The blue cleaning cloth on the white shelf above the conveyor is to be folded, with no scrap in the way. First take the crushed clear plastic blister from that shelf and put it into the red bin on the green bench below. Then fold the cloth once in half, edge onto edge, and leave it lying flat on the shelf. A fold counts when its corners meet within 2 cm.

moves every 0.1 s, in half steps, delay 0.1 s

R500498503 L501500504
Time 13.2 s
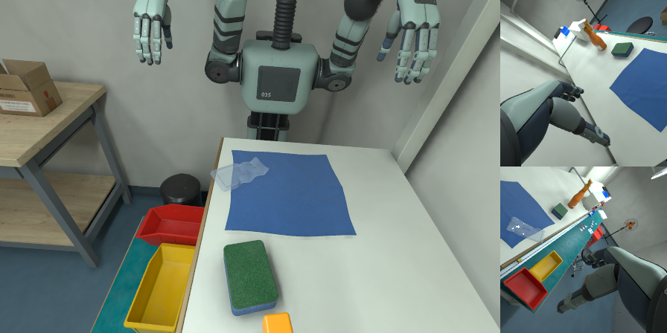C541 R459544388501600500494500400081t513490603i518589604m503590605r489590602e493515462 L565535360500600499505501600080t513510603i518411604m503411605r489410602e576522441

R503500500
R506510489500496500500
R513526470501488502500e491506481
R522542449503482503500e486508475 L501500502
R530558431503476503500e484512466
R542572421501472502500e482516458
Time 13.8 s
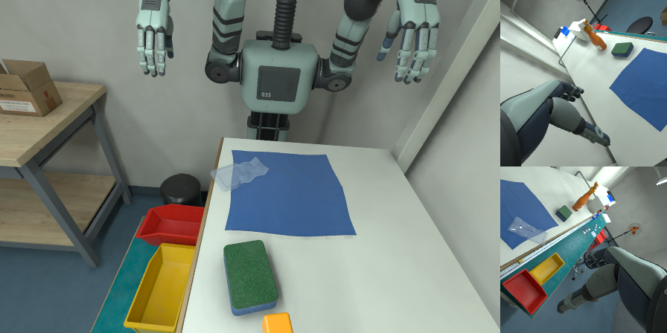C541 R463551379499600502504502400081t513490603i518589604m503590605r489590602e490516457 L565535360500600499505501600080t513510603i518411604m503411605r489410602e576522441

R555582417500468500500e479520455
R566588421498466501500e480522453
R573588428497468500500e480524453
R575584440496470498500e480526456
R573574450496472498500e480528459
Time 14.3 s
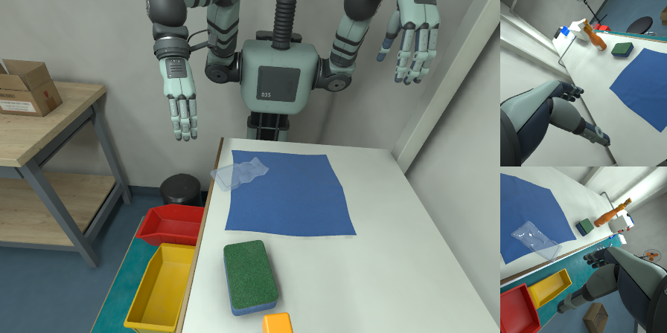C541 R477571360498600502530502405081t513490603i518589604m503590605r489590602e486521447 L565535360500600499505501600080t513510603i518411604m503411605r489410602e576522441

R566564461496476498500e483526462
R556550473496482498500e486522469
R544536483497488497500e489516478
R529520493497492497500e492512485
R513506499
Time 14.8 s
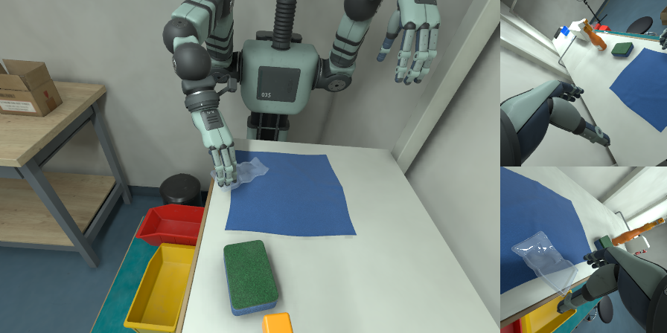C541 R494588349501600499549499413081t513490603i518589604m503590605r489590602e482526439 L565535360500600499505501600080t513510603i518411604m503411605r489410602e576522441

hold
hold
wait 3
R501498504
hold
hold
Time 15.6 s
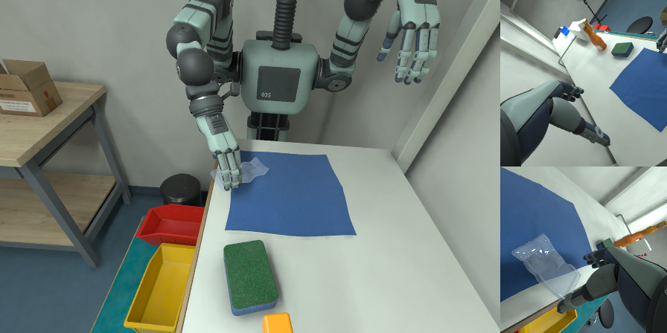C541 R495588349501600498550498413081t513490603i518589604m503590605r489590602e482526439 L565535360500600499505501600080t513510603i518411604m503411605r489410602e576522441

Rt500501500i500499500m500499500r500499500
R498500504r500497500
R495504504500498500500t500514503i500492502m500495500r500497500
R494508502500496500500t500502501i500498501m500497500
R494508502500496500500
R494508502500496500500
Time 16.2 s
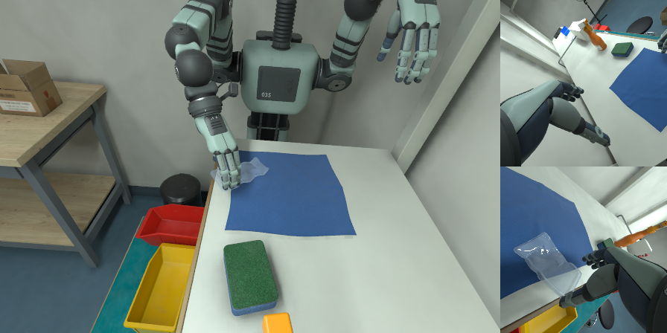C541 R494590349501600499552498414077t513496605i518585606m503586605r490587602e481527438 L565535360500600499505501600080t513510603i518411604m503411605r489410602e576522441

R497508503
R500508503
R500510503
R500510503
R500510503
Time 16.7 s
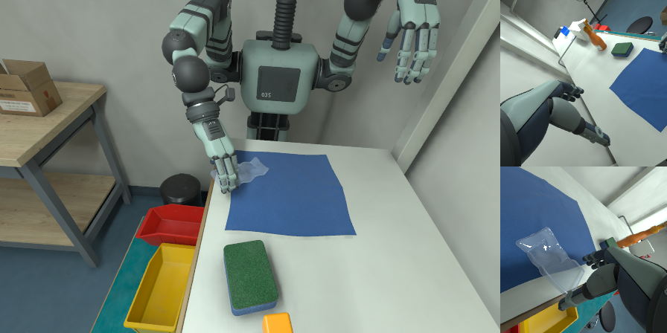C541 R493592349501600499553498415081t512493604i518586605m503586605r490587602e481528438 L565535360500600499505501600080t513510603i518411604m503411605r489410602e576522441

R501508504
R501508504
R500510503
R500510503
R501510502
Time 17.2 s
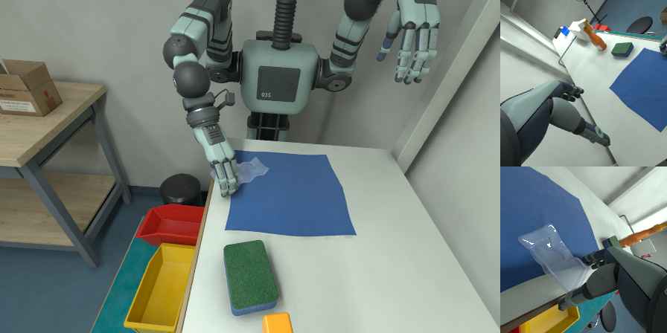C541 R493595349501600499553498415081t512493604i518586605m503586605r490587602e481528437 L565535360500600499505501600080t513510603i518411604m503411605r489410602e576522441

R501498502
hold
hold
hold
hold
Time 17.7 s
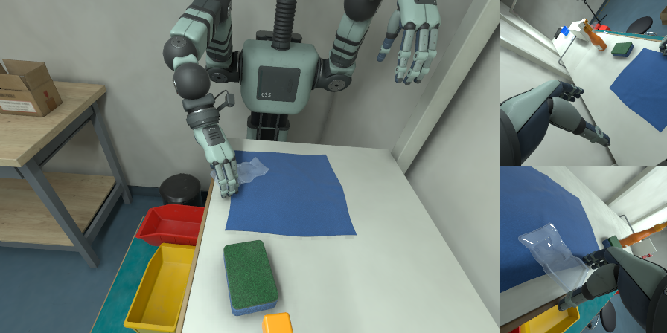C541 R493595349501600499553498415081t512492604i518586605m503586605r490587602e481528437 L565535360500600499505501600080t513510603i518411604m503411605r489410602e576522441

hold
Rt500502500i500499500m500497500r500497500
R501498504500500503500t500504500i500497500m500495500r500495500
Ri500497500m500495500
Ri500495500m500495500r500495500
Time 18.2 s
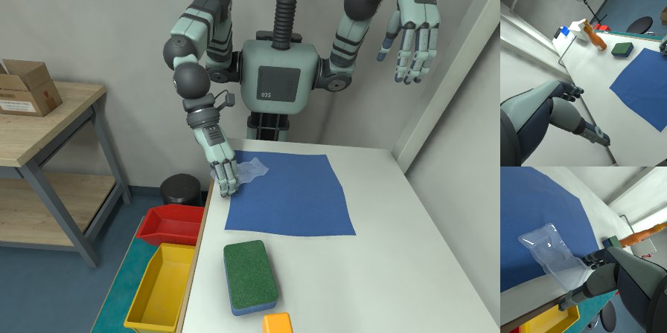C541 R493595349501600499553499415079t512493604i518585605m503584605r490584602e481528437 L565535360500600499505501600080t513510603i518411604m503411605r489410602e576522441

Ri500495500m500495500r500495500
Ri500495500m500495500r500495500
Rt500495499i500496500m500495500r500495500
Ri500496500m500495500r500495500
Ri500495500m500495500r500495500
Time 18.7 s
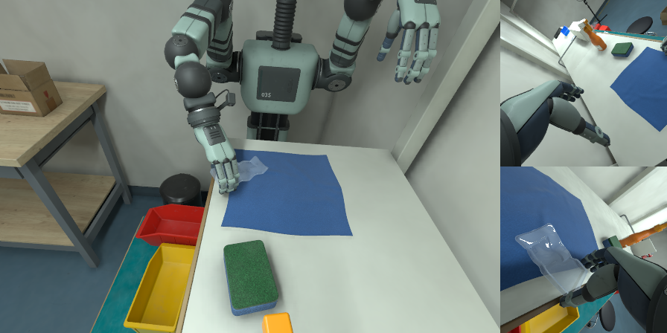C541 R493595349500600499553499415070t512494604i518577605m503576605r490576602e482528437 L565535360500600499505501600080t513510603i518411604m503411605r489410602e576522441

Rm500495500r500495500
Ri500495500m500495500r500495500
Ri500495500m500495500r500495500
Ri500495500m500495500r500495500
Ri500495500m500495500r500495500
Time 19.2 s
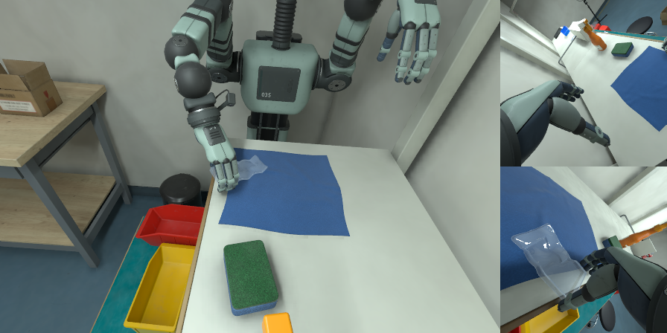C541 R493595349500600499553499415066t512491604i518571605m504568605r490568602e482528437 L565535360500600499505501600080t513510603i518411604m503411605r489410602e576522441

Ri500495500m500495500r500495500
Ri500495500m499500500r500495500
Ri500495500m500501500r500495500
Ri500495500r500495500
Rt500508502i500498500m500498500r500498500
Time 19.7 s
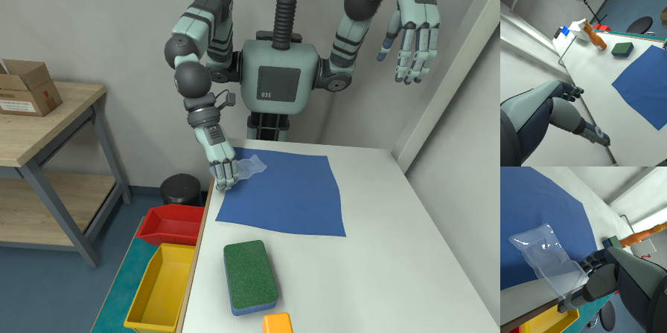C541 R493595349500600499553499415063t512490603i517566605m503566605r490562602e482528437 L565535360500600499505501600080t513510603i518411604m503411605r489410602e576522441

Rt500514503i500496499m500496499
Rt501519504i500492499m500494499
Rt501518503
hold
R501500502
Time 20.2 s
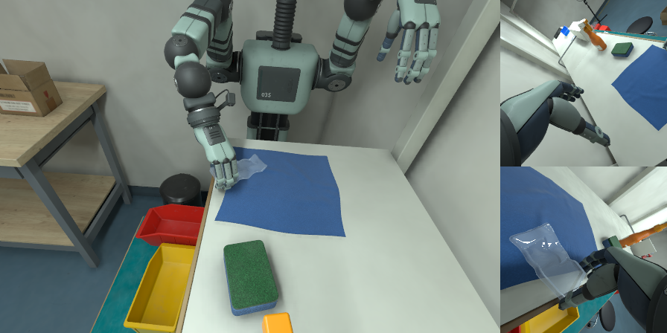C541 R493595349500600499553499415059t513494605i518566606m503565605r490560602e482528437 L565535360500600499505501600080t513510603i518411604m503411605r489410602e576522441

hold
R501494502
R500476503
R492456507500502500500
R476444518498508501500
R467446523497510503500
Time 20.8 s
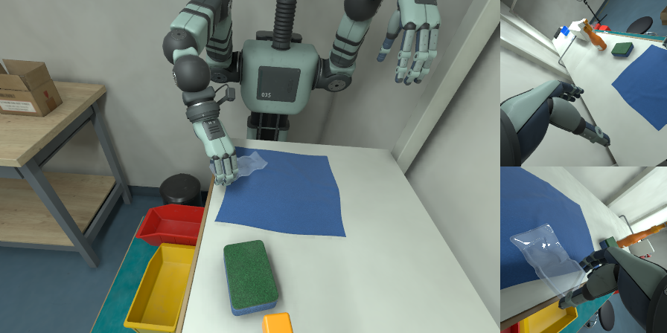C541 R492589350500600499552499414059t513494605i518566606m503565606r490560602e480525440 L565535360500600500505500600080t513510603i518411604m503411605r489410602e576522441

R479468518
R494490508501502502500
R500500500
R502500499
R495498504500502500500
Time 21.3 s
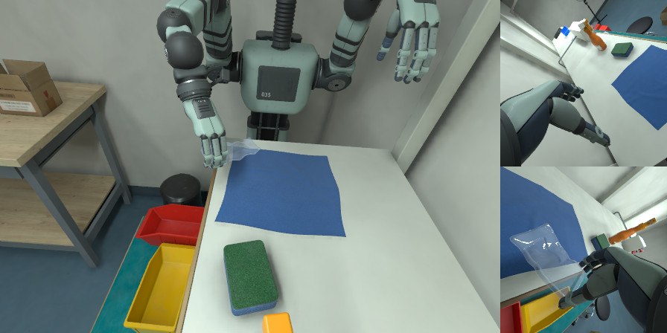C541 R488583352498600498548499412059t513494605i518566606m503565606r490560602e480524443 L565535360500600499505501600080t513510603i518411604m503411605r489410602e576522441

R482496516498506501500
R463494527497510503500
R442492537498516504500
R425492545498522507500
R416496550498524507500
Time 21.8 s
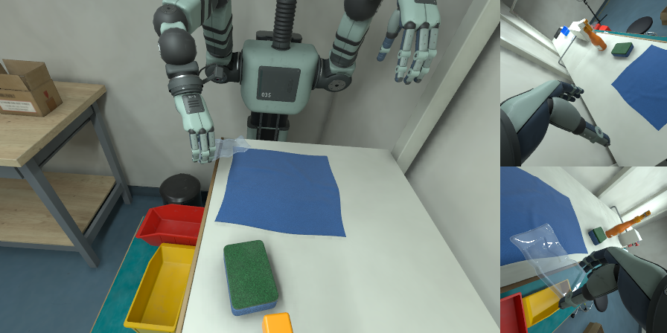C541 R478582358496600498540499408059t513494605i518566606m503565606r490560602e481519450 L565535360500600499505501600080t513510603i518411604m503411605r489410602e576522441

R416500552499524508500
R414510554499524508500
R417524551499524508500
R428546545498524507500
R441566536498524507500
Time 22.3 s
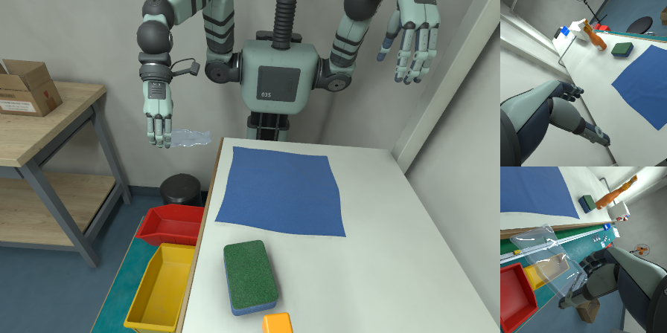C541 R457585370489599498520500402059t513494605i518566606m503565606r490560602e481516456 L565535360500600499505501600080t513510603i518411604m503411605r489410602e576522441

R459584526500520506500
R475596517500514506500
R489602509498510504500
R498602504498510504500
R500602503500510503500
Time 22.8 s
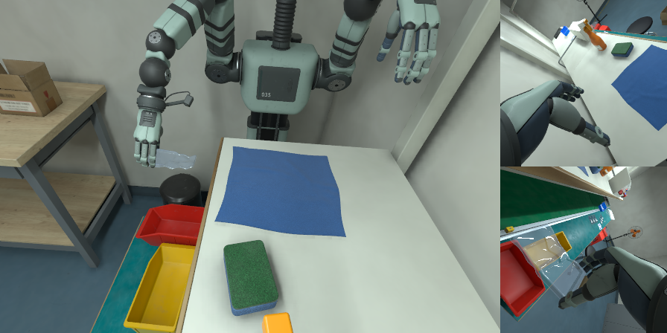C541 R446610375484599499503499400059t513494605i518566606m503565606r490560602e481521446 L565535360500600499505501600080t513510603i518411604m503411605r489410602e576522441

R503602503500508503500
R503602503498508504500e503556434
R501602502498510504500e506562434
R501598502500508503500e500566439
R503590500500508503500
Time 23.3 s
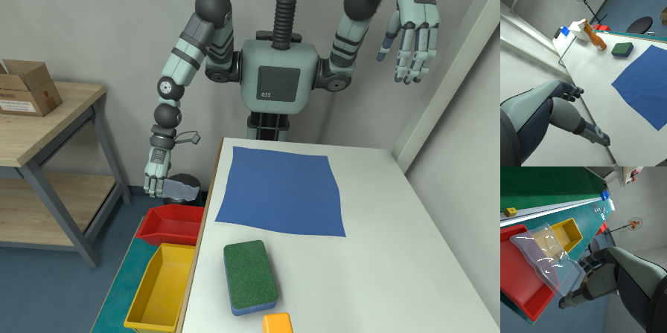C541 R446636376481598500495499400059t513494605i518566606m503565606r490560602e481532432 L565535360500600499505501600080t513510603i518411604m503411605r489410602e576522441

R501578502498508501500
R503562503498506501500
R501544504
R503528503498502501500
R501514502
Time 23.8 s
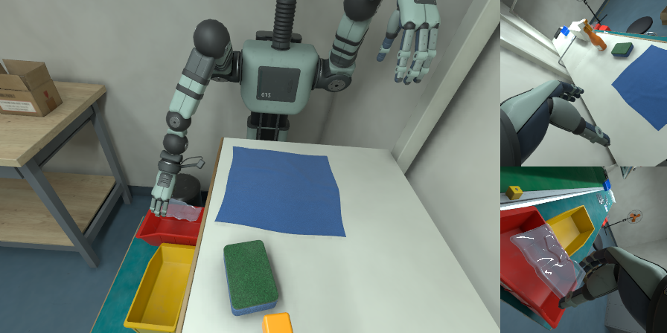C541 R446656376480598501490498401059t513494605i518566606m503565606r490560602e481547422 L565535360500600499505501600080t513510603i518411604m503411605r489410602e576522441

hold
hold
R498512501501500504500
R498530501502500509500
R501548502502500511500
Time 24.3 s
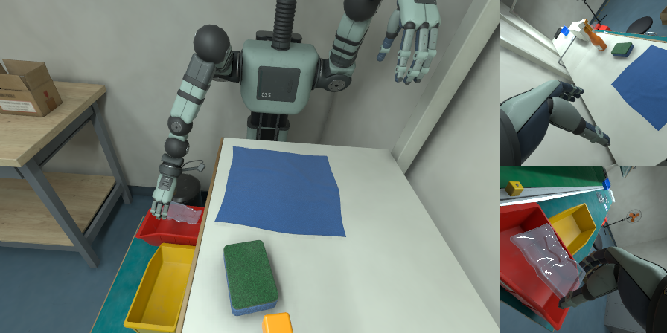C541 R446658375479598501489498401059t513494605i518566606m503565606r490560602e481549421 L565535360500600499505501600080t513510603i518411604m503411605r489410602e576522441

R501558502502500514500
R501556502501500513500
R501550502501500510500
R503538503499500508500
R503526503501500507500
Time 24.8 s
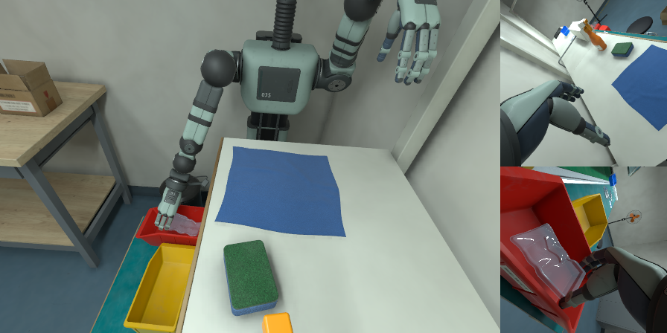C541 R446672375468595502489499401059t513494605i518566606m503565606r490560602e485562415 L565535360500600499505501600080t513510603i518411604m503411605r489410602e576522441

R501512502
hold
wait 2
Rt500508501i500495499m500497499
Rt501500500i500499500m500499500
Rt500499500i500501500m500501500r500501500
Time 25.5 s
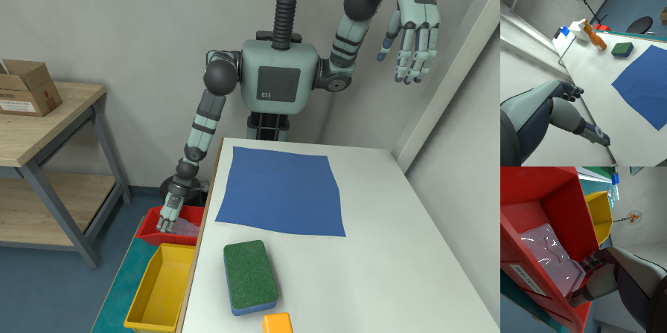C541 R446676375465594503489499401060t513493604i518566606m503565605r490560602e487566414 L565535360500600499505501600080t513510603i518411604m503411605r489410602e576522441

Ri500501500
Rt500501500i500501500m500502500r500502500
Rt499500500i500502500m500502500r500502500
Rt500497499i500507500m500507500r500508500
Ri500510500m500510500r500511500
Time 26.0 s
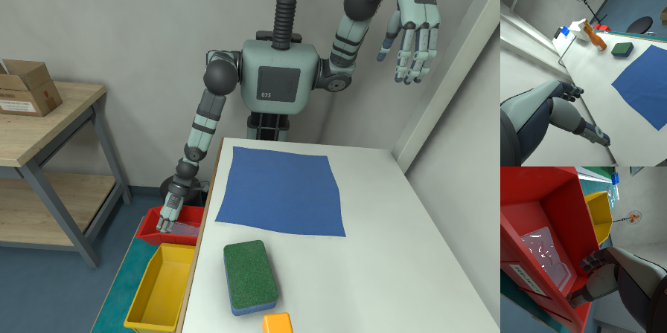C541 R446676375466594503489499401063t513492604i518568606m503568606r490562602e487566414 L565535360500600499505501600080t513510603i518411604m503411605r489410602e576522441

Ri500512500m500512500r500513500
Rt500497499m500512499r500512500
Rt500495499m500511499r500511500
Rt500494498m500509498
Rt501500500m500506499
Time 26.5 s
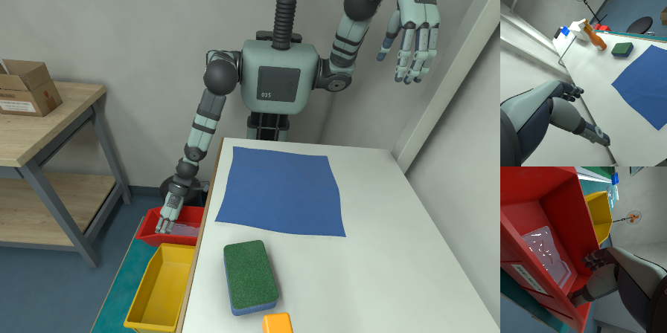C541 R446676376465594503489499401074t512494604i518581606m503580606r490580603e487566414 L565535360500600499505501600080t513510603i518411604m503411605r489410602e576522441

Rt501502501m500501500
Rt501508502i500497501m500498500
Rt501513502i499493501m500495500
Rt500514501i499493501
Rt500493498i500503499m500502500e486498499
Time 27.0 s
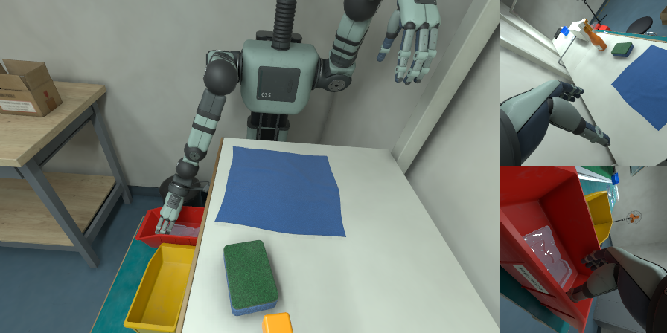C541 R446676375466594503489499401061t513504607i517577607m503579605r490582602e487566414 L565535360500600499505501600080t513510603i518411604m503411605r489410602e576522441

R500500503t500490498m500503500e455490500
Rt500490498m500504500e428486502
Re417490506
R500498503m500501500e416494510
Re414502514
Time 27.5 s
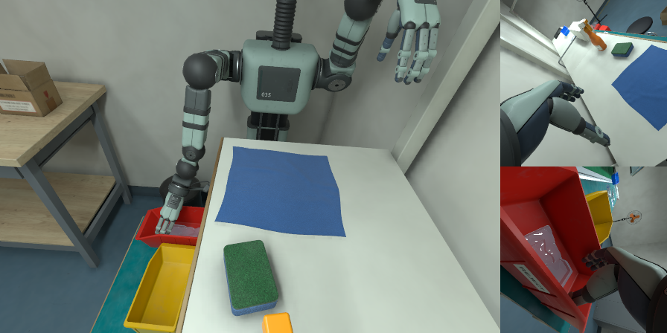C541 R446676376465594503489499401072t513497605i518582605m503582605r490582602e469563416 L565535360500600499505501600080t513510603i518411604m503411605r489410602e576522441

R503500503e417508517
Re421516519
Re423522522
Re428528523
R501500504e430534526
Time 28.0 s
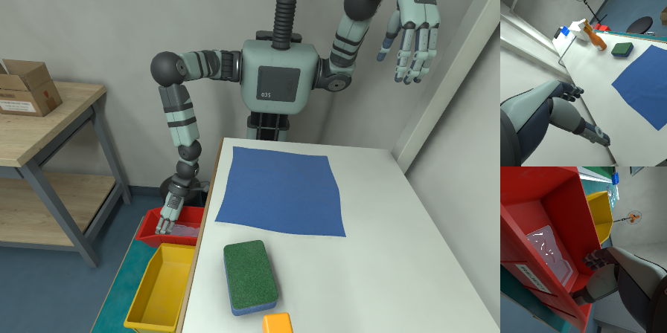C541 R446676375465594502489499401072t513497605i518582605m503582605r490582602e452565420 L565535360500600499505501600080t513510603i518411604m503411605r489410602e576522441

Re437534528
R500488503t500504500i500497500m500496500r500497500e454520524 Lt500497501i500503501m500504500r500504500
R501468502t500507500i500493500m500493500r500494500e476492518 Lt500493501i500507501m500507500r500507500
R504442502t500510500i500490500m500490500r500490500e490464516 Lt500490501i500510501m500510500r500510500
R506420500t500511500i500489500m500489500r500489500e490450522 Lt500489500i500511500m500511500r500511500
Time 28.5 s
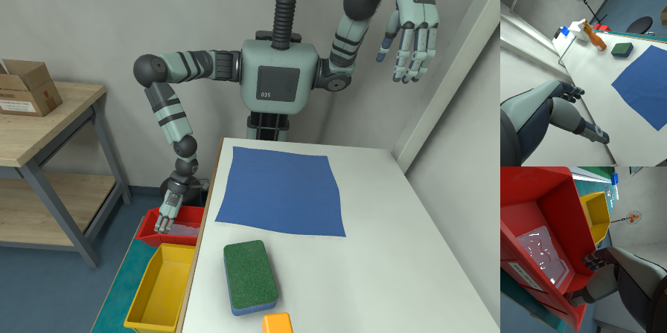C541 R446672376465594502489499401062t513502605i518577606m503577605r490578602e438569427 L565535360500600499505501600077t513506604i518416606m503415605r490415602e576522441

R504404502500500497500t500511500i500489500m500489500r500489500 Lt500489500i500510500m500511500r500511500
R505396503500500494500t500511500i500489500m500489500r500489500 Lt500489500i500510500m500511500r500511500
R505394503499502493500t500502500i500499500m500499500r500494500 Lt500489500i500511500m500511500r500511500
R508394501499500493500t500507499i500496499m500498499r500495500 Lt500488500i500511500m500512500r500511500
R511394501499500490500t499500500i500497500m500498500r500498500e485454550 Lt500494500i500502500m500502500r500505500
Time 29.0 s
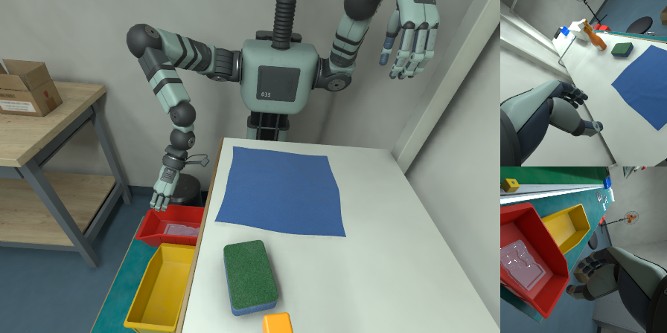C541 R447646376469595502489498401038t513515605i518564606m503565605r490563602e433553437 L565535360500600499505501600044t513489605i518433606m503432605r490432602e576522441

R511392501499500490500t500503500m500496500r500498500e485460550 Lt501480496i500510498m500505499r500505500
R507394502499500490500t500503500i500498500m500498500 Lt500501500i500503500m500502500r500502500
R508394501501500492500t500501500m500499500 Lt500501500m500504500r500503500
R510392502501500492500t500503500i500498500m500499500 L500510506500496500500t500493499i500505500m500503500
R511392501498500491500t500499500i500501500 L492528509500492500500t500501500i500499500m500501500r500501500e525492510
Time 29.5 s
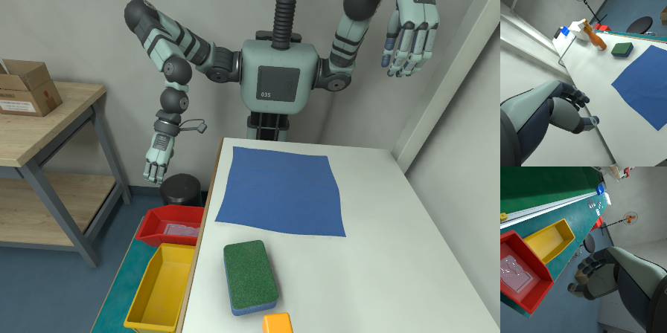C541 R449615376479598501489499401030t513518604i518560605m503561605r490561602e430539453 L565536360500600499504501600028t513480604i518440605m503439605r490439602e576522441

R511394501498500491500i500501500 L486546515500488500500i500499500e547484517
R517394501499500490500t500499500i500501500e508476525 L480556520497484500500e554484519
R534400502498500489500e513478512 L477564520497482500500e543488516
R551412501498500489500e527474503 L476568518497482500500
R571432499499500490500e539468493 L478572517500482500500
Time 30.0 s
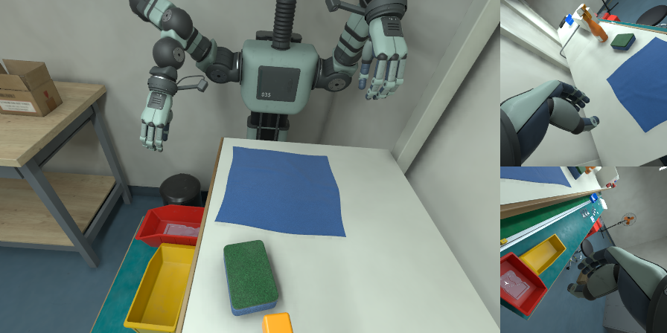C541 R456588376489599499489498401031t513518604i518561605m503561605r490561602e434532460 L559551364501600498490502599029t513481604i518440605m503439605r490439602e588518445

R591456500499500490500e548470482 L481572514500484500500
R603478500499500493500e553474475 L483572514500490500500e509502495
R605494501499500493500e554480471 L485572516e510504496
R603502503499500493500e553484470 L485570516498498501500
R600506503499500493500e552488468 L485572513
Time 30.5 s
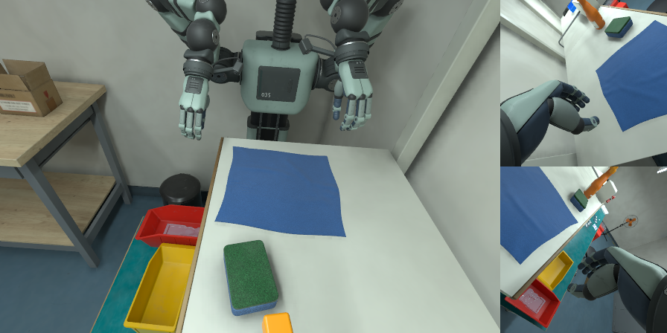C541 R483583375496600499489498401031t513518604i518561605m503561605r490561602e447526454 L553570367501600498482502598029t513481604i518440605m503439605r490439602e591520443

R591510500498500494500e549492468 L488568511
R575514501499500496500 L489564509
R557514501 L491552508
R540512503 L494536508500498500500
R522508504 L495520507
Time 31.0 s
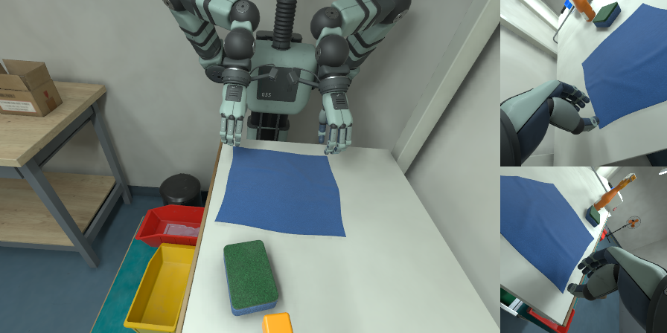C541 R501586375499600498489498401031t513518604i518561605m503561605r490561602e458524448 L550586369500600498481502598029t513481604i518440605m503439605r490439602e593523439

L498508504500500500500
R500500503 L500500503
hold
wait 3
L501498504
hold
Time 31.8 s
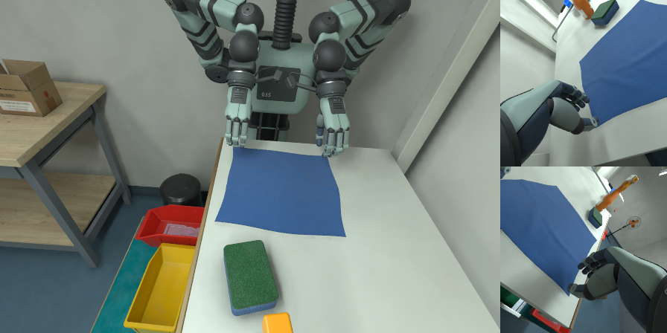C541 R502587375499600498489498401031t513518604i518561605m503561605r490561602e459524447 L550587369500600498481502598029t513481604i518440605m503439605r490439602e593523438

hold
hold
R501506502499498498500 L500504503
R503516503 L500512503
R503524503 L498520504502500499500
R504526505 L497522505
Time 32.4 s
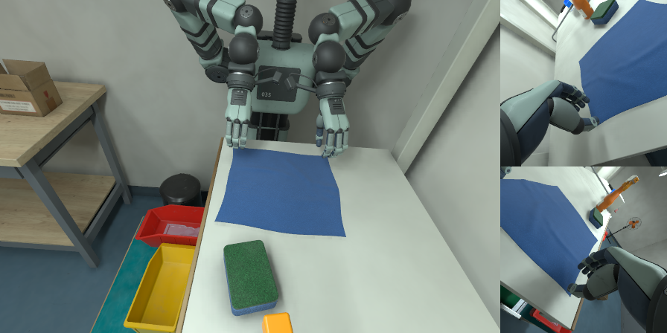C541 R502589375500600498490498401031t513518604i518561605m503561605r490561602e458525447 L550588369500600498481502598029t513481604i518440605m503439605r490439602e593523438

R504524505 L497520505
R503518503 L498514504
R503512503 L500508503
R503506503 L501506502
R500504503 L501504502
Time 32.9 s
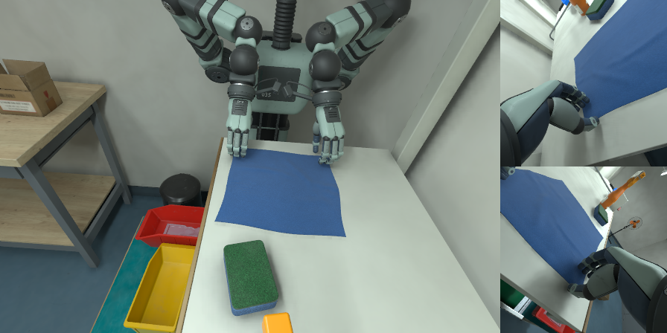C541 R503594375500600498490498401031t512518604i518561605m503561605r490561602e458526445 L549593370501600499481501598029t513481604i518440605m503439605r490439602e592524436

R500506503 L501504502
L501506502
L501506502
R501504502 L500504503
hold
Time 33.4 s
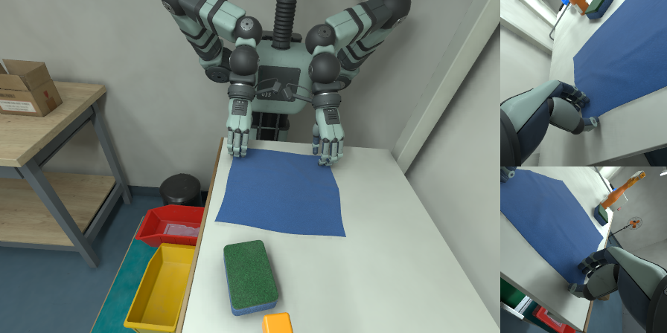C541 R503594375500600498490498401030t512519604i518561605m503561605r490561602e458526445 L549594370501600498481502598029t513481604i518440605m503439605r490439602e592525436

hold
R500504500t501501500i500498500m500498500r500497500 L501504502t500499500i500502500m500502500r500502500
R499504498t501504500i500495500m500495500r500494500 L502504499t500497500i500505500m500504500r500505500
R499504496 L502504496m500504500r500505500
R500504494t500505500i500495500m500495500r500494500 L502504496t500497500i500505500m500504500r500505500
R500506494t500505500i500495500m500495500r500494500 L502504496t500497500i500505500m500504500r500505500
R499506493t500505500i500495500m500495500r500494500 L502506496i500505500m500504500r500505500
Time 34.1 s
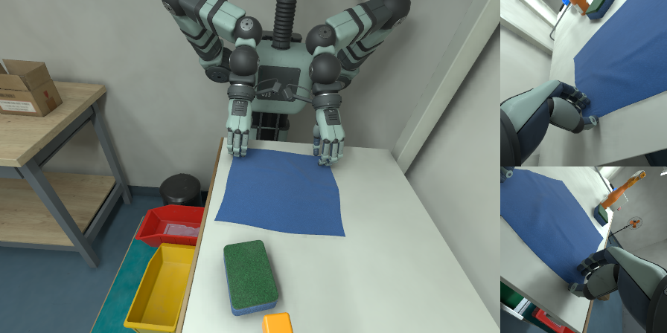C541 R503594375500600498490498401024t512519605i518556605m503556605r490555603e458526444 L550594369501600498481502598023t513479604i518444605m503444605r490444602e592525435

R499504493t500506500i500495500m500495500r500494500 L500506494t500497500i500505500m500504500r500505500
R499504493t500507500i500495500m500495500r500494500 L502506493t500497500i500505500m500504500r500505500
R499506493t500507500i500495500m500495500r500494500 L502506493t500496500i500505500m500504500r500505500
R498506494t500507500i500494500m500495500r500494499 L502506496i500505500m500504500r500505500
R498506494t500509499i500494500m500495500r500494499 L502506496t500496500i500505500m500504500r500505500
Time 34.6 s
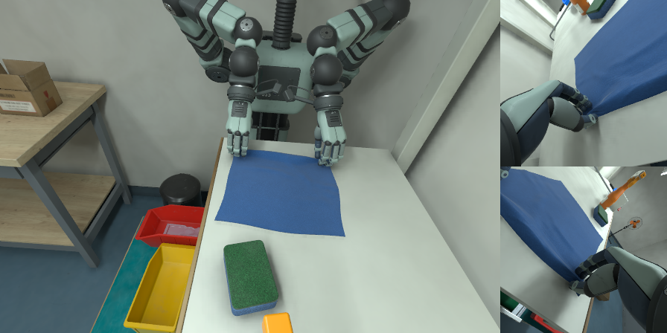C541 R503594373500600498490498401013t512523605i518549606m503548605r490546603e459527443 L550594367501600498481502598013t513476604i517451605m504450605r490452602e592525434

R498506491t500510499i500494500m500495500r500494500 L502506493t499496500i500505500m500504500r500505500
R498506491t500509499i500494499m500495500 L502506493t499496500i500505499m500504500r500506500
R499504493t500508499i500494498m500495500 L502506496t499495500i500505499m500504500r500506500
R499504493t500508500m500495500 L502506496t500494500i500504499m500504500
Ri500498499m500499499 L503506495t500493500m500504501
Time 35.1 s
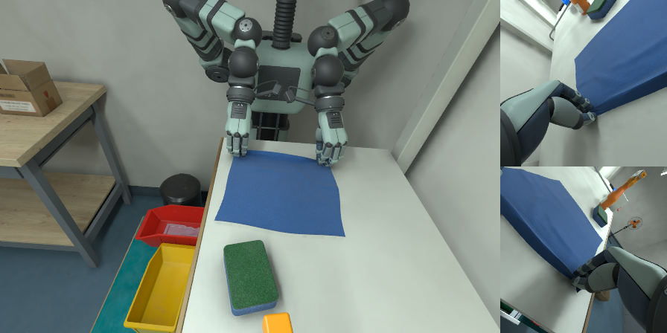C541 R503594371500600498490498401000t512529606i518542605m503541606r490539603e459527443 L550594365501600498481502598003t513473605i517458605m504456605r489460603e591526434

Rt501511497i499495498m500498499 Lt500492499i500502499m500505500
Rt502518494i499492497m501495498 L502506499500500500500t500491499
Rt502519493i499490496m501493498 Lt500490499
Lt501491498i500501500
Ri498491496 Lt501486495i499504499m500504498
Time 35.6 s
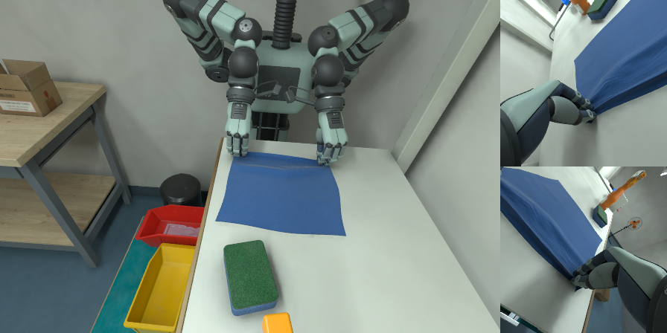C541 R502594370500600498490498401000t513531606i519541605m504540606r490538603e459527442 L550594365500600498481502598000t512470606i518459605m503460606r490462602e591526434

Rm500495497 L504508499t502482493i499507497m500506497
Li499508497
Lt502483494m501505498
hold
Rt501518494 Lt502484495i499507497
R498494491t501517495i498492497 L503494492t501485495m501504498
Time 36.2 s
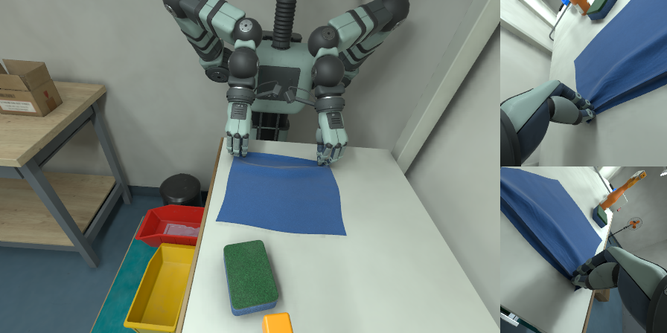C541 R503594370500600497490498401000t513531606i519541605m503539606r490538603e459527442 L550594365500600498481502598000t512469606i518459605m503461606r490462602e591526434

R496476480t501516495m500496498 L501478480i499506498
R495458464 L499460466500508500500t501486496
R496444456t501515495 L499448459497520500500i500505498
R496440447498500501500 L499442453497528500500m501503498
R497442442497500503500i499493497 L499442448497532500500
